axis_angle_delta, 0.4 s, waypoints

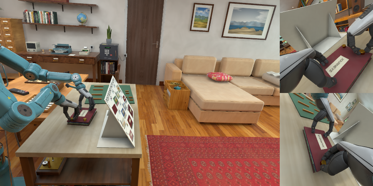R 446 -102 841, -1 0 -100, 100 5 -1, 9, tips 14 33 124, 24 59 126, 5 56 124. L 552 -6 842, -21 -27 -94, -66 74 -6, 56, tips 17 -12 124, 21 -83 125, 5 -83 125. Base. Camera 293 -1109 1388, 49 79 -36, 86 -51 6

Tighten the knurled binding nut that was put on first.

right position: 0.1 0.2 0.1; rotation: -0.01 -0.01 -1.00 43.0; gripper: 0.0; thumb: 0.4 1.7 -0.6; index: -0.2 -1.1 -0.3; middle: 0.1 -0.5 -0.2
left position: -0.3 0.2 -0.7; rotation: 0.47 0.85 -0.25 0.3; gripper: 5.8; thumb: -0.2 0.2 0.0; index: 0.0 0.0 0.0; middle: 0.0 -0.1 0.0
base: 0.0 0.0 0.0
